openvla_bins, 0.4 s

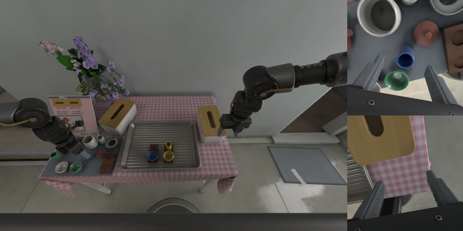R 257 86 604, 0 65 76, 100 -3 3, 68. L -447 181 622, 0 65 76, 87 38 -32, 68. Base. Head 0 50. Camera 679, 0 -64 -77

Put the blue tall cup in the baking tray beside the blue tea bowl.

128 128 128 128 128 128 158 127 146 150 128 128 128 157 128 128 128 128 128
